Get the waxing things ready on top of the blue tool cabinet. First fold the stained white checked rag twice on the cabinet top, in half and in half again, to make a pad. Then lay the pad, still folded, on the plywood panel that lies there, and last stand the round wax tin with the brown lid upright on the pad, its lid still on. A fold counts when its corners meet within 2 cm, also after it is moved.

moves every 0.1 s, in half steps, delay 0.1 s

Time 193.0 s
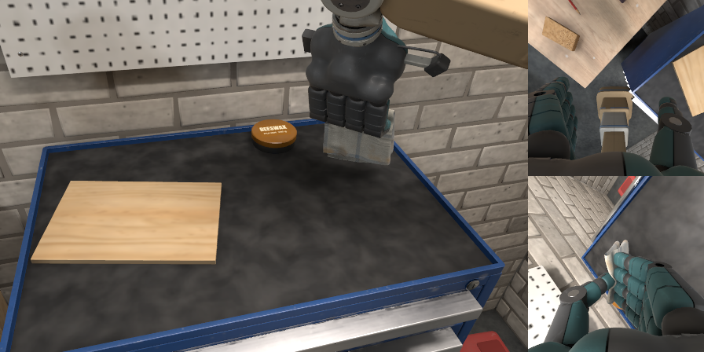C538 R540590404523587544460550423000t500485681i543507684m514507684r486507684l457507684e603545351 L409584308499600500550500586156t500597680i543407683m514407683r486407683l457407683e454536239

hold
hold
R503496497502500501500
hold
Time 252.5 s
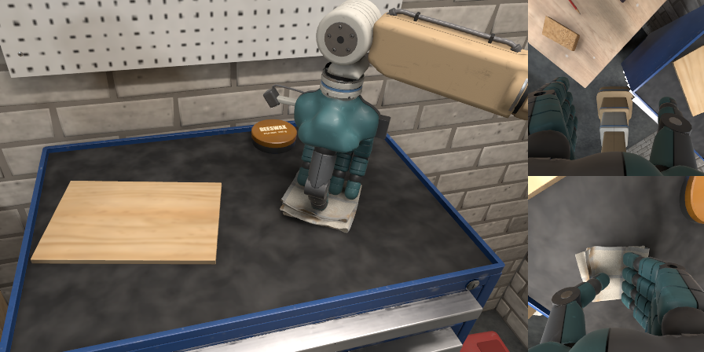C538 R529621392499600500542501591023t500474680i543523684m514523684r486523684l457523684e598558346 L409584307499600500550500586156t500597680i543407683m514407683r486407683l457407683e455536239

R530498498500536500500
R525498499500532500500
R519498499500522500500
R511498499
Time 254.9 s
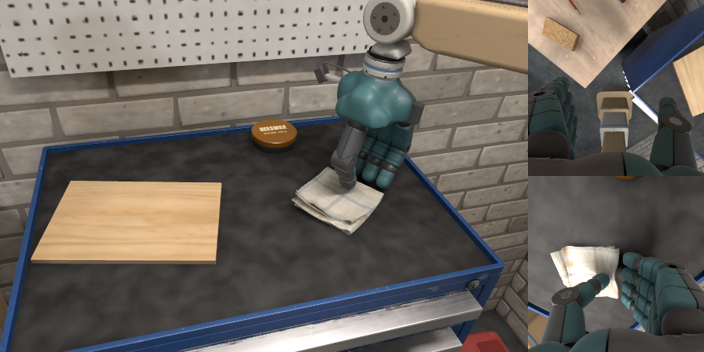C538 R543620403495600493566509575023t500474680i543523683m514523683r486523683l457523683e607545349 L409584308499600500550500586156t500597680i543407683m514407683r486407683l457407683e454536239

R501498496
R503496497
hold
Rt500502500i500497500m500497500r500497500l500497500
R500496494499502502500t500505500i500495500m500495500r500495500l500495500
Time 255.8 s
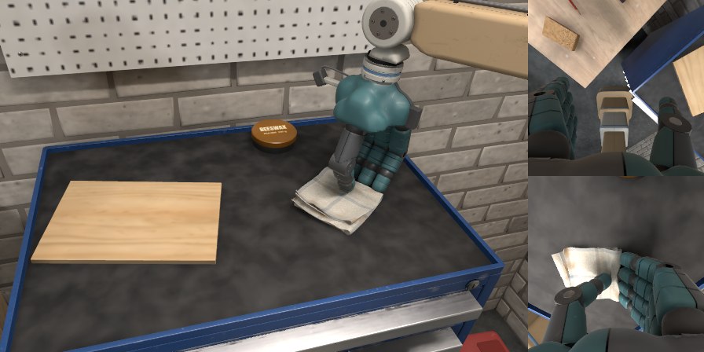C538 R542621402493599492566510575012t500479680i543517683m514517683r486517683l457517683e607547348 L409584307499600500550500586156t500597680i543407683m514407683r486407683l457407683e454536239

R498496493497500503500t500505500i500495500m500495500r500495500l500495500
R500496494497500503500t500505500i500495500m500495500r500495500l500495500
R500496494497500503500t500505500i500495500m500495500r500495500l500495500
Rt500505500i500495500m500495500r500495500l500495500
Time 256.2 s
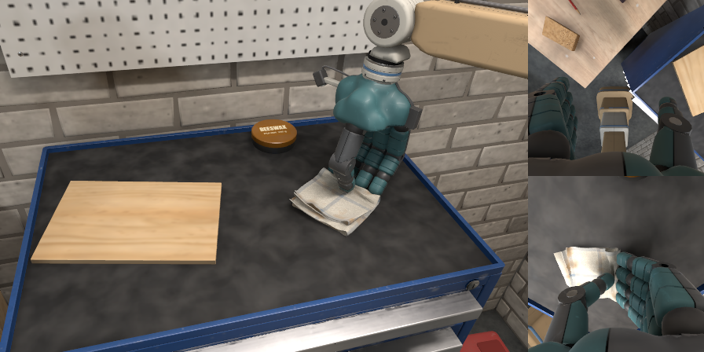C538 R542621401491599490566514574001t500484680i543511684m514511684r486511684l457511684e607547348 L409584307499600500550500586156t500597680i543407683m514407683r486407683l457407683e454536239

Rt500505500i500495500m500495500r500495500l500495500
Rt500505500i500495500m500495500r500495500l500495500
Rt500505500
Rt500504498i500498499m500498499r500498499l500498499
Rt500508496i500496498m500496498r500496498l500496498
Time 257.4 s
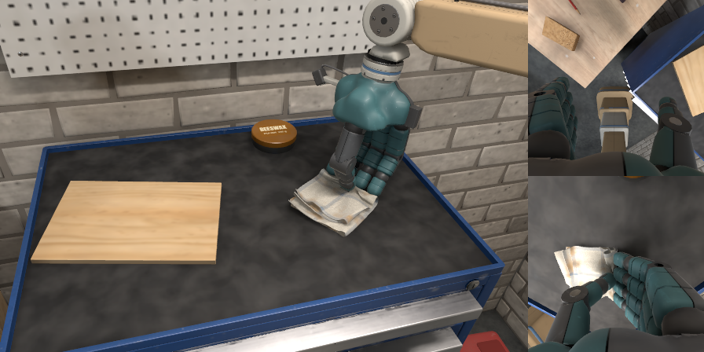C538 R541620401492599491566512574000t500487681i543506684m514506684r486506684l457506684e607546349 L409584307499600500550500586156t500597680i543407683m514407683r486407683l457407683e454536239

R504470499486500513500
R504470501483500516500
R502474501485500516500
R503482497491500510500
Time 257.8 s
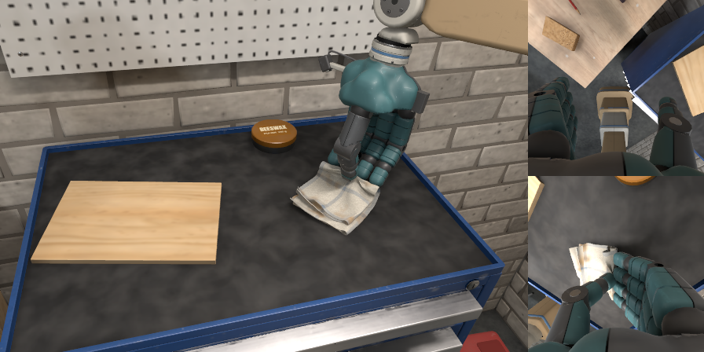C538 R542614401484597483564523573000t500487681i543506684m514506684r486506684l457506684e608542350 L409584307499600500550500586156t500597680i543407683m514407683r486407683l457407683e454536239

hold
hold
hold
hold
hold
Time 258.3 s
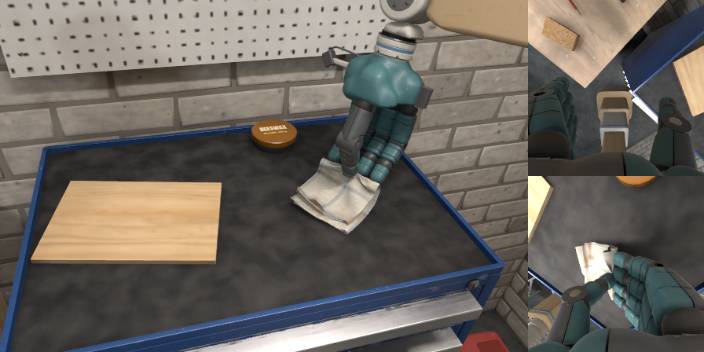C538 R542613401482596480564527572000t500487681i543506684m514506684r486506684l457506684e608540350 L409584307499600500550500586156t500597680i543407683m514407683r486407683l457407683e454536239

hold
R503496497
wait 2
R500482494494502507500
R498468491486502511500
R498460491486502513500
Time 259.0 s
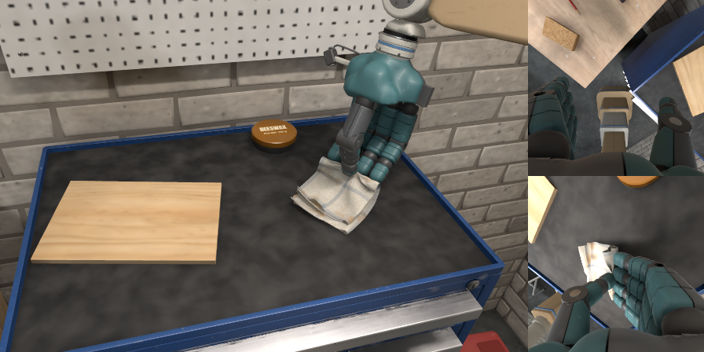C538 R541611401479595477563532571000t500487681i543506684m514506684r486506684l457506684e608540351 L409584307499600500550500586156t500597680i543407683m514407683r486407683l457407683e454536239

R498462491486502513500
R500464492488502511500
R500466492491502510500
R500470492494502507500
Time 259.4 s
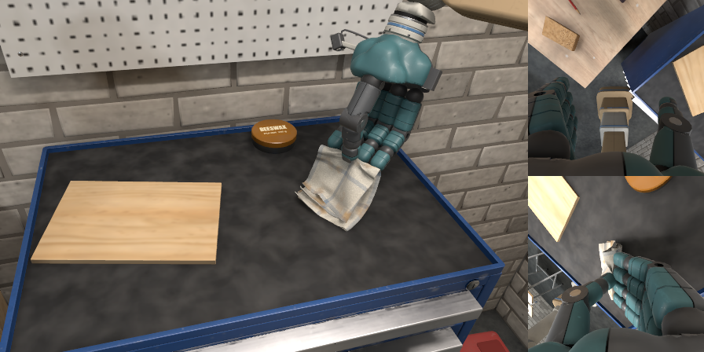C538 R540604400470590468561544566000t500487681i543506684m514506684r486506684l457506684e608536352 L409584307499600500551500586156t500597680i543407683m514407683r486407683l457407683e454536239

R500476492494502505500
R502484494
hold
hold
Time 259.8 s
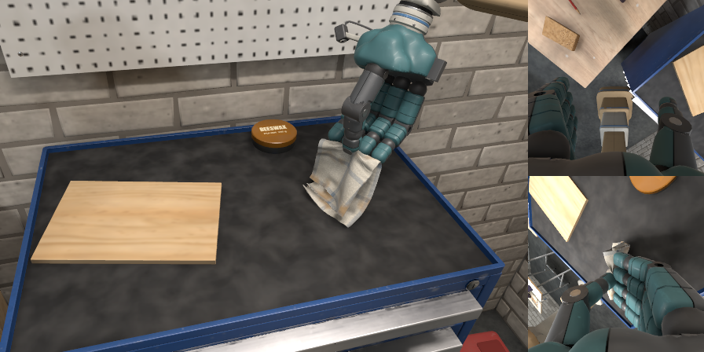C538 R540600399467588465560548564000t500487681i543506684m514506684r486506684l457506684e608534352 L409584307499600500550500586156t500597680i543407683m514407683r486407683l457407683e454536239

hold
R502492494500502500500
R504476495499506502500
R507458496499510502500
R513452498499512502500
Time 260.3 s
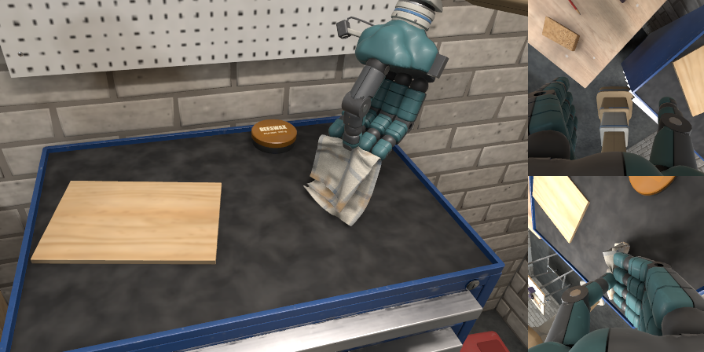C538 R540598399466587465562549561000t500487681i543506684m514506684r486506684l457506684e609532352 L408584308499600500550500586156t500597680i543407683m514407683r486407683l457407683e454536239

R518456501499514502500
R524462505499514502500
R525468507499512502500
R523474507502510501500
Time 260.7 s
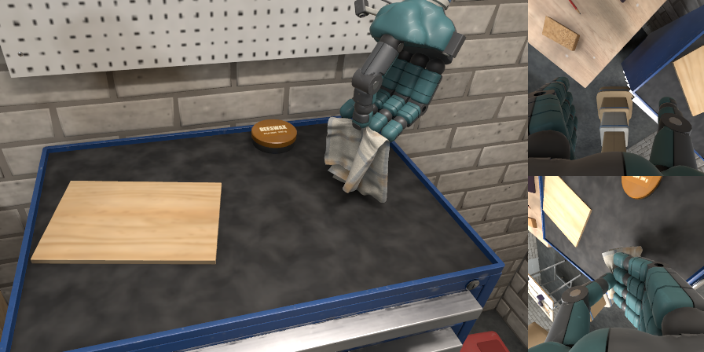C538 R544590401462587469568550554000t500487681i543506684m514506684r486506684l457506684e614521352 L409584307499600500550500586156t500597680i543407683m514407683r486407683l457407683e454536238

R518480503502508501500
hold
hold
hold
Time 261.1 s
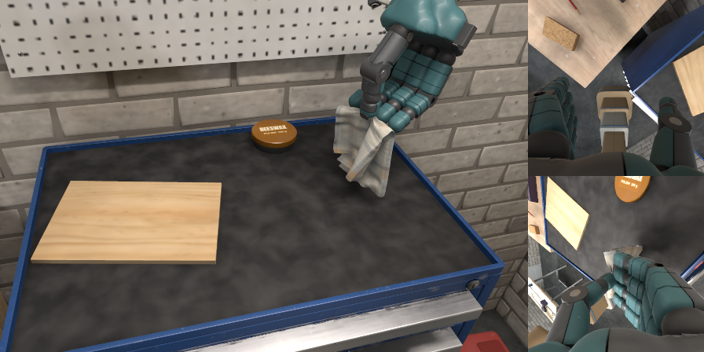C538 R546587403460587471570550552000t500487681i543506684m514506684r486506684l457506684e616515351 L409584307499600500551500586156t500597680i543407683m514407683r486407683l457407683e454536239

R504494493
hold
R504494493500500500500
hold
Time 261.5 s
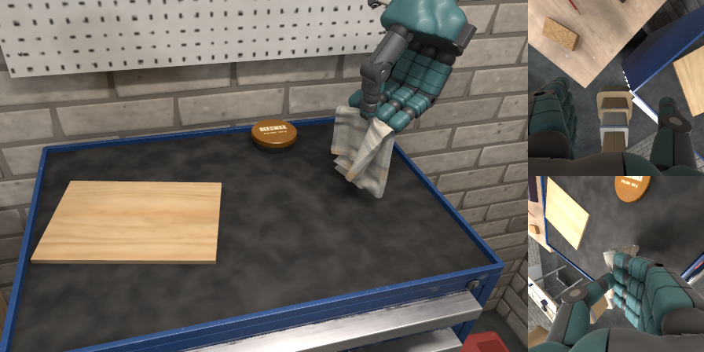C538 R546587403460587471570550552000t500487681i543506684m514506684r486506684l457506684e616515351 L409584307499600500550500586156t500597680i543407683m514407683r486407683l457407683e454536239

hold
hold
hold
hold
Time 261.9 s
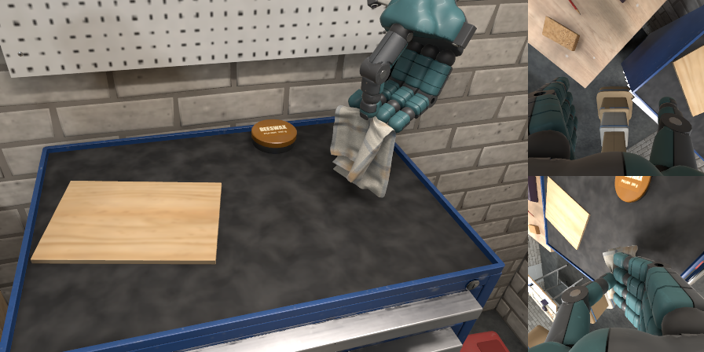C538 R546587403460587470570550551000t500487681i543506684m514506684r486506684l457506684e616516351 L409584307499600500550500586156t500597680i543407683m514407683r486407683l457407683e454536238

hold
hold
hold
hold
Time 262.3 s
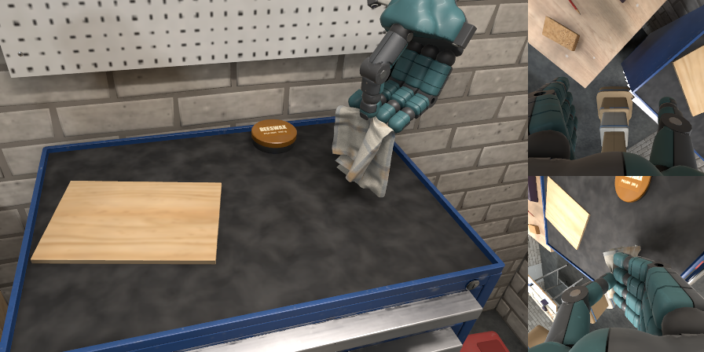C538 R546587403460587470570550551000t500487681i543506684m514506684r486506684l457506684e616516351 L409584307499600500550500586156t500597680i543407683m514407683r486407683l457407683e454536238

hold
hold
hold
hold
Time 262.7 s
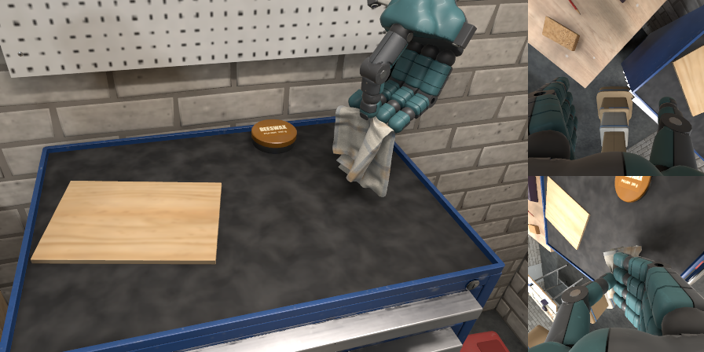C538 R546587403460587470570550551000t500487681i543506684m514506684r486506684l457506684e616516351 L409584307499600500550500586156t500597680i543407683m514407683r486407683l457407683e454536238

hold
hold
hold
hold
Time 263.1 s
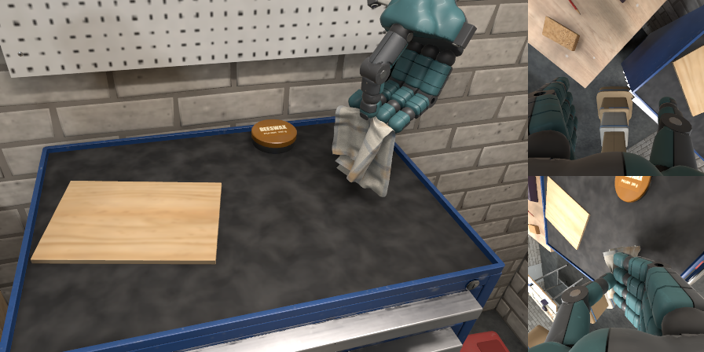C538 R546587403460587470570550551000t500487681i543506684m514506684r486506684l457506684e616516351 L409584307499600500550500586156t500597680i543407683m514407683r486407683l457407683e454536238

hold
hold
hold
hold
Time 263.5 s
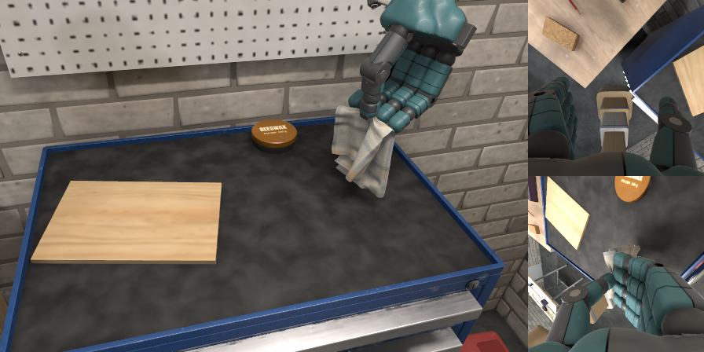C538 R546587403460587470570550551000t500487681i543506684m514506684r486506684l457506684e616516351 L409584307499600500550500586156t500597680i543407683m514407683r486407683l457407683e454536238

hold
hold
R505494491509500490500
R505494491517500478500
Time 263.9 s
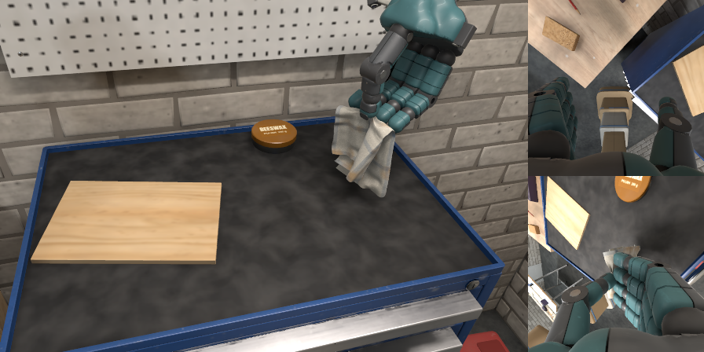C538 R546587403461587471570549552000t500487681i543506684m514506684r486506684l457506684e616516351 L409584307499600500550500586156t500597680i543407683m514407683r486407683l457407683e454536238

R503494490520500475500
R501496490520500475500
R502496492517500476500
R502496494516500480500
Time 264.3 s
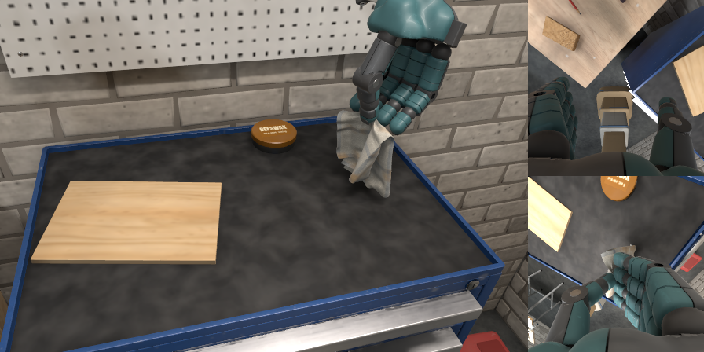C538 R546588402479597484578526557000t500487681i543506684m514506684r486506684l457506684e616509351 L408584307499600500550500586156t500597680i543407683m514407683r486407683l457407683e454536238

R504498495510500488500
hold
hold
hold
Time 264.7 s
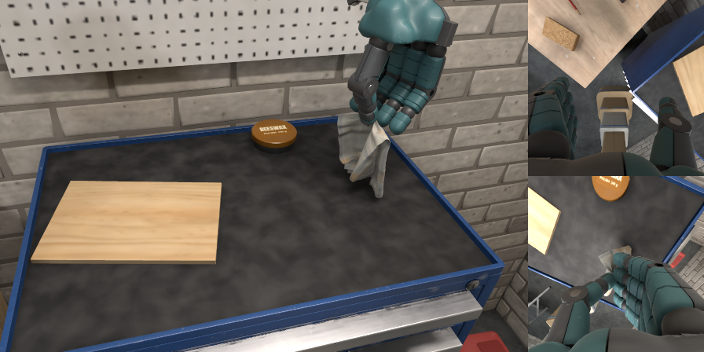C538 R546588402487599489579517559000t500487681i543506684m514506684r486506684l457506684e615510351 L409584308499600500550500586156t500597680i543407683m514407683r486407683l457407683e454536239

hold
hold
R504492493
R505492491
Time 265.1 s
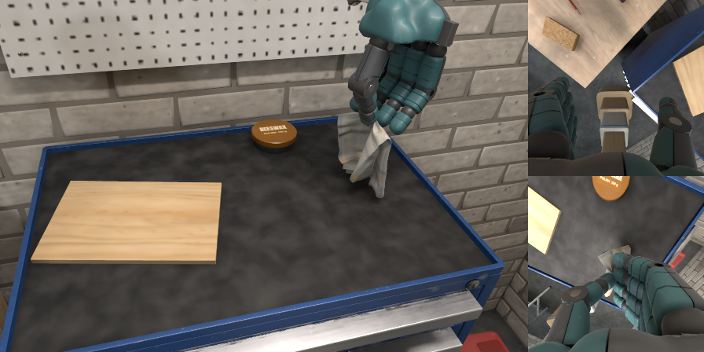C538 R546588402487599489579517559000t500487681i543506684m514506684r486506684l457506684e615510351 L409584307499600500550500586156t500597680i543407683m514407683r486407683l457407683e454536239

hold
hold
hold
hold
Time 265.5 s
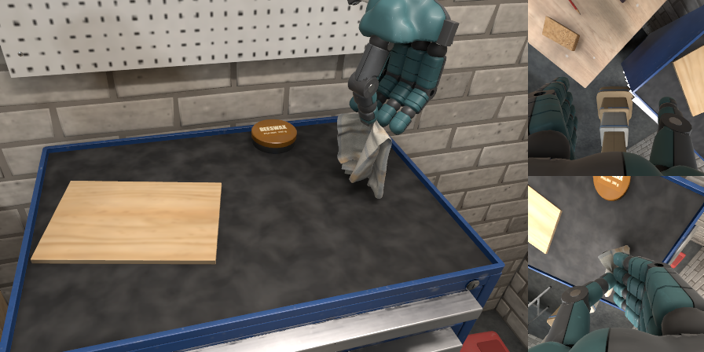C538 R546588402487599489579517559000t500487681i543506684m514506684r486506684l457506684e615509351 L409584307499600500550500586156t500597680i543407683m514407683r486407683l457407683e454536239

hold
hold
hold
hold
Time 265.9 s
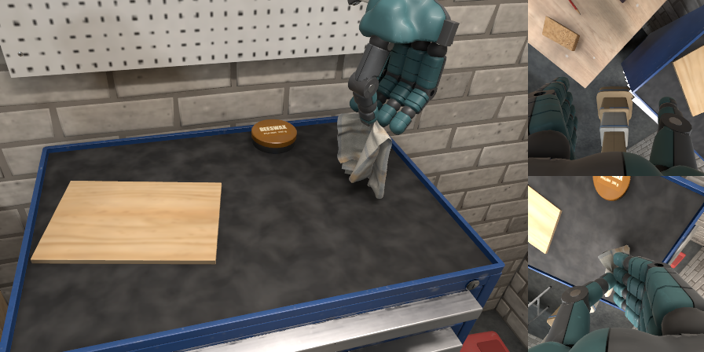C538 R546588402487599489579517559000t500487681i543506684m514506684r486506684l457506684e615509351 L409584307499600500550500586156t500597680i543407683m514407683r486407683l457407683e454536239

hold
hold
hold
hold
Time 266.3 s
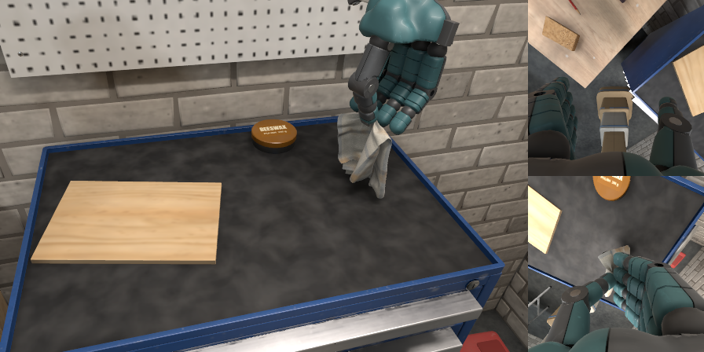C538 R546588402487599489579517559000t500487681i543506684m514506684r486506684l457506684e615509351 L409584307499600500550500586156t500597680i543407683m514407683r486407683l457407683e454536239

R507492496492500512500
R509492498484500527500
R511494499480500532500
R511494497479500529500
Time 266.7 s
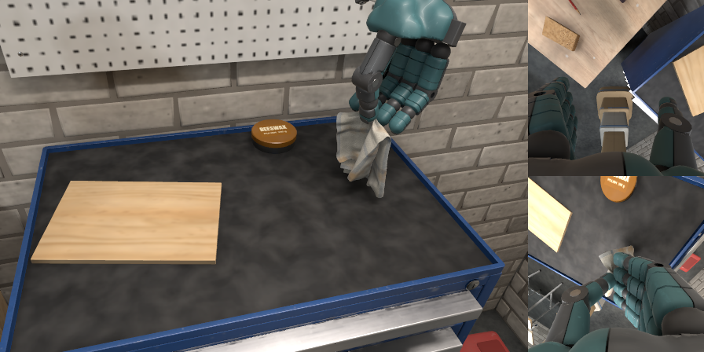C538 R546588403474595481576532557000t500487681i543506684m514506684r486506684l457506684e616509351 L408584307499600500550500586156t500597680i543407683m514407683r486407683l457407683e454536239

R508494494479500529500
R506496493479500529500
R506496493481500528500
R504498495483500524500
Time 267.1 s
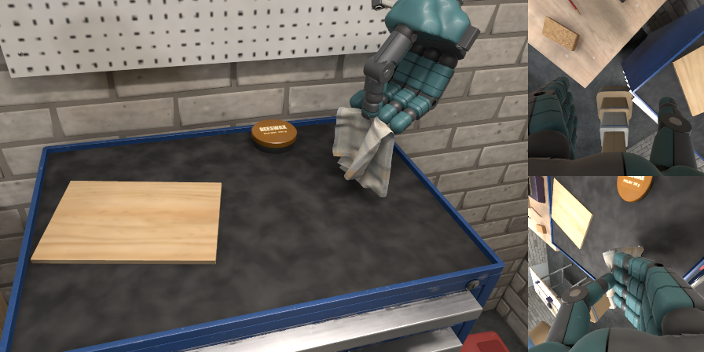C538 R547587403454582467566557549000t500487681i543506684m514506684r486506684l457506684e616517351 L409584307499600500550500586156t500597680i543407683m514407683r486407683l457407683e454536239

R504498495483500522500
R504498493486500521500
R504496493492500512500
hold
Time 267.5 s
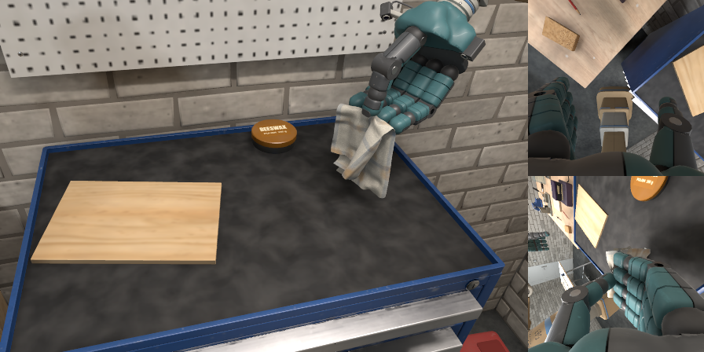C538 R547588403441569457555572541000t500487681i543506684m514506684r486506684l457506684e612528352 L409584308499600500550500586156t500597680i543407683m514407683r486407683l457407683e454536238

hold
hold
hold
R502496494500500500500
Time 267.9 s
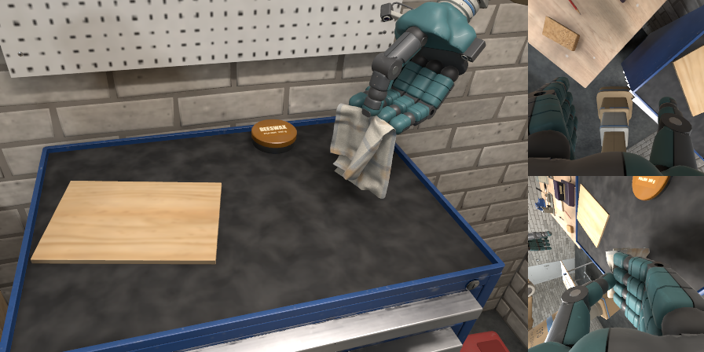C538 R547588403441569457555573541000t500487681i543506684m514506684r486506684l457506684e611529352 L409584307499600500550500586156t500597680i543407683m514407683r486407683l457407683e454536238

hold
hold
hold
hold
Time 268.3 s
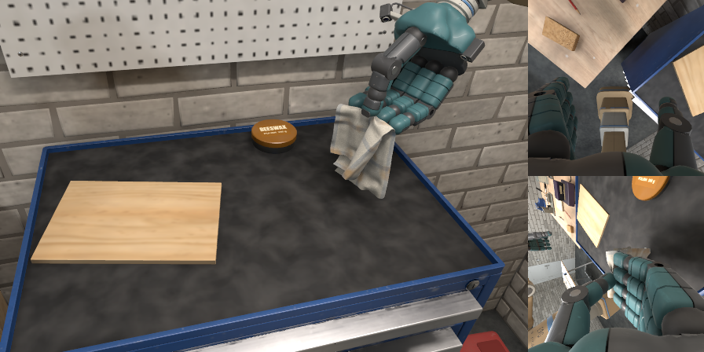C538 R547588403441568457555573541000t500487681i543506684m514506684r486506684l457506684e611529352 L409584307499600500550500586156t500597680i543407683m514407683r486407683l457407683e454536238

hold
hold
hold
hold
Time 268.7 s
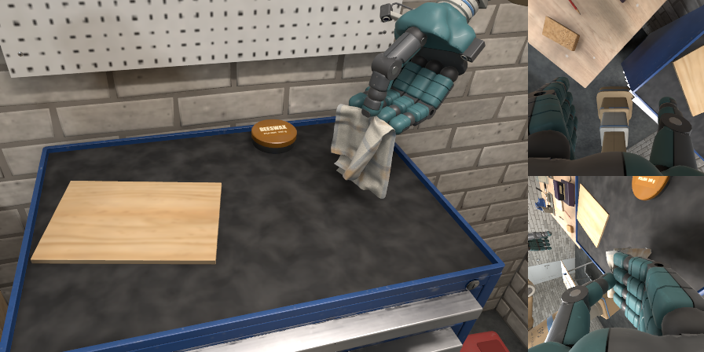C538 R547588403441569457555573541000t500487681i543506684m514506684r486506684l457506684e611529352 L409584307499600500550500586156t500597680i543407683m514407683r486407683l457407683e454536238

hold
hold
hold
hold
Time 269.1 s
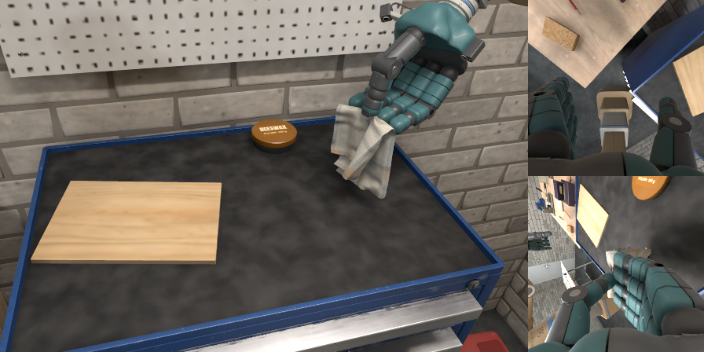C538 R547588403441568457555573541000t500487681i543506684m514506684r486506684l457506684e611529352 L409584307499600500550500586156t500597680i543407683m514407683r486407683l457407683e454536238

hold
R485494481502500499500
R466494465503502497500
R460494459503502497500
R462494460505502497500
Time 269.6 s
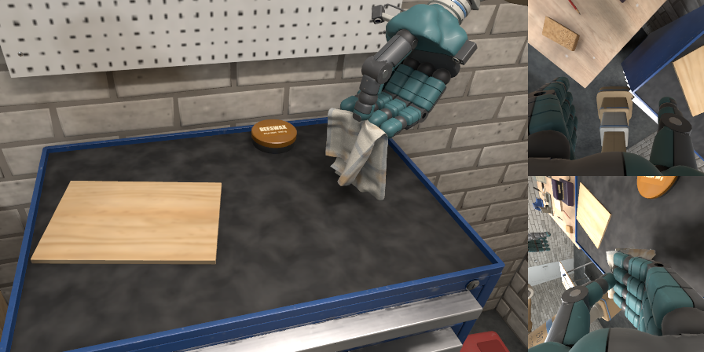C538 R542588399442570458557571541000t500487681i543506684m514506684r486506684l457506684e613527351 L409584308499600500551500586156t500597680i543407683m514407683r486407683l457407683e454536238

R461492462505502497500
R463492464503502497500
R463494462503502497500
R461496462503502497500
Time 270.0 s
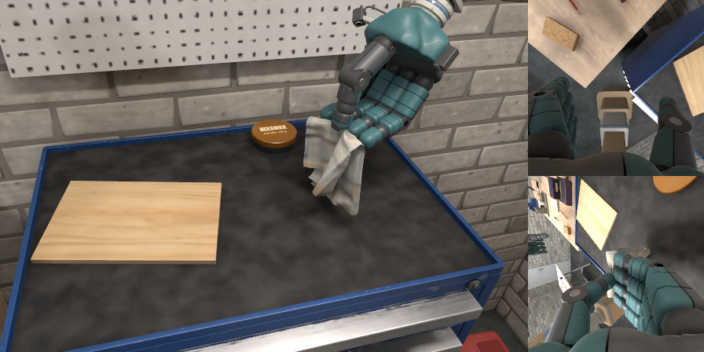C538 R533588391444573460559569542000t500487681i543506684m514506684r486506684l457506684e617523350 L409584307499600500550500586156t500597680i543407683m514407683r486407683l457407683e454536239

R463494462503502497500
R464492465503502497500
R472492469
R478494475502500499500
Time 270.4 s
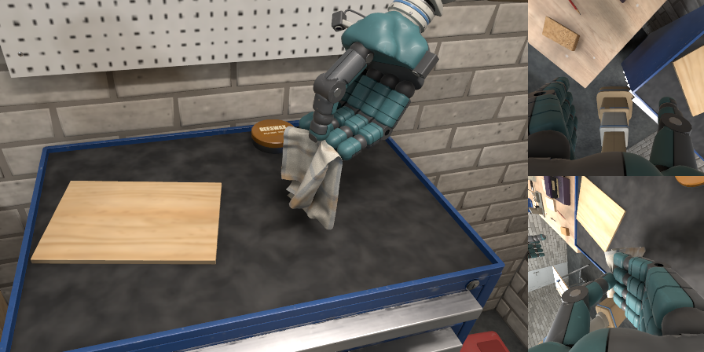C538 R524588384446575462562566543000t500487681i543506684m514506684r486506684l457506684e617521350 L409584307499600500550500586156t500597680i543407683m514407683r486407683l457407683e454536239

R485494481
R490494485
R497494489
hold
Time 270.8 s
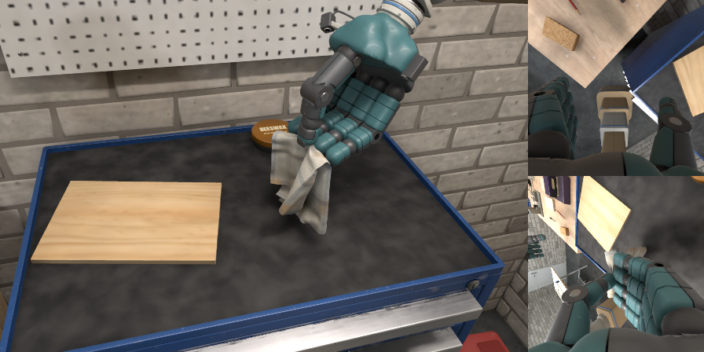C538 R520588381446576463562565543000t500487681i543506684m514506684r486506684l457506684e617522350 L409584307499600500550500586156t500597680i543407683m514407683r486407683l457407683e454536239

hold
R504496495
hold
hold
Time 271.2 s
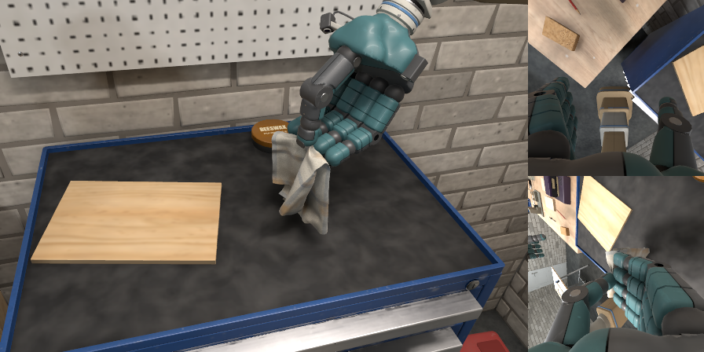C538 R520588381446576463562565543000t500487681i543506684m514506684r486506684l457506684e617522350 L409584307499600500550500586156t500597680i543407683m514407683r486407683l457407683e454536239

R531520515501502498500
R561546534
R574550540506500495500
R570540539510500488500
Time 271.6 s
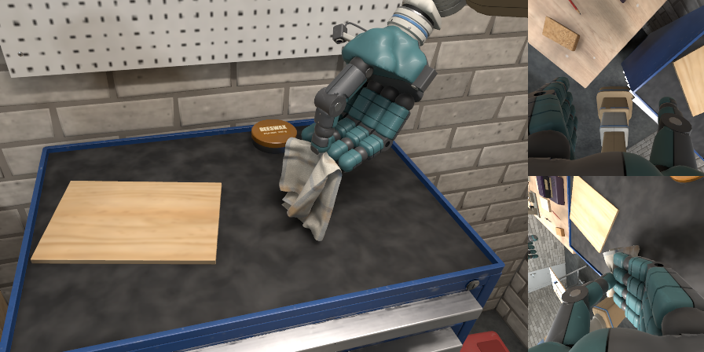C538 R528595387447576463563564543000t500487681i543506684m514506684r486506684l457506684e617525349 L408584307499600500550500586156t500597680i543407683m514407683r486407683l457407683e454536239

R563536535514500481500
R557538533517500476500
R550540529519500472500
R547542526521500471500
